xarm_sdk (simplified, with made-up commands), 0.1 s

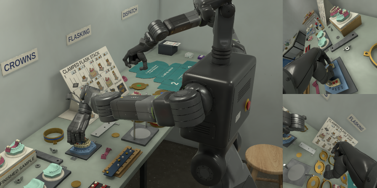R 454 -210 301, 0 0 -100, 100 0 0, 28, tips 16 17 107, 16 77 108, 6 43 74, -10 40 66, -21 39 60. L 562 109 46, 0 2 -100, 9 -100 -2, 0, tips 17 -35 106, 19 -55 108, 7 -43 70, -10 -41 62, -21 -40 56. Base. Camera -383 1159 944, 46 -78 -43, -86 -51 0
right.set_servo_cartesian([453.6, -210.1, 300.9, -179.9, -0.1, 90.0])
right.set_gripper_position(247)
right.move_thumb(16.0, 17.2, 106.7)
right.move_index(16.2, 76.8, 107.6)
right.move_middle(6.4, 43.4, 74.0)
right.move_ring(-9.7, 40.4, 65.7)
right.move_little(-21.3, 39.2, 59.6)
left.set_servo_cartesian([561.8, 108.8, 46.3, -179.0, -0.2, 5.2])
left.set_gripper_position(0)
left.move_thumb(17.4, -34.8, 106.4)
left.move_index(18.6, -55.1, 108.1)
left.move_middle(6.5, -43.3, 69.6)
left.move_ring(-9.7, -41.1, 61.6)
left.move_little(-21.3, -40.0, 56.0)
base.move(0.0, 0.0, 0.0)

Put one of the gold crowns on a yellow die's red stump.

right.set_servo_cartesian([453.4, -209.7, 301.1, -179.9, -0.1, 90.0])
right.move_thumb(16.1, 17.3, 106.8)
right.move_index(15.9, 77.3, 107.7)
right.move_middle(6.4, 43.8, 73.7)
right.move_ring(-9.8, 40.6, 65.2)
right.move_little(-21.1, 39.2, 59.7)
left.set_servo_cartesian([562.1, 109.5, 44.0, -179.0, -0.2, 5.2])
left.move_thumb(17.6, -37.7, 105.3)
left.move_index(18.7, -52.9, 107.0)
left.move_middle(6.4, -43.3, 70.3)
left.move_ring(-9.8, -41.3, 61.4)
left.move_little(-20.9, -40.1, 56.7)
base.move(0.0, -0.1, 0.0)
